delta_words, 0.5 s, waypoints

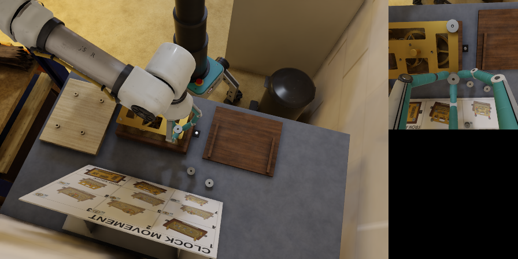R -46 759 312, 0 100 0, 68 0 -73, 19, tips 0 -16 199, 14 8 199, -13 8 199. Base. Camera 872, 0 93 38, 100 0 0

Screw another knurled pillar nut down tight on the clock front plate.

R right 2 down 1 close 15t500508497i490494496m511493496 B500500500
